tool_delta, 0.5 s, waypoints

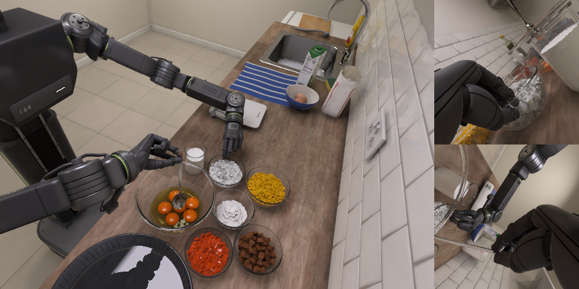R -50 436 361, 92 32 22, -25 7 97, 0, tips 13 33 105, 22 41 104, 6 45 105, -9 36 47, -18 35 43. L 92 618 531, -5 79 -61, 8 61 79, 1, tips 13 -33 104, 20 -46 105, 5 -46 105, -9 -36 47, -18 -35 43. Camera 664, 7 73 68, 100 -10 0

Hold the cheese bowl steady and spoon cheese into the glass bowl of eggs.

R474530501505498488500t506519492i494489494m499494497r501499501l501499501 L500501499501499500499t500490496i499506497m500505498r501501500l500500500
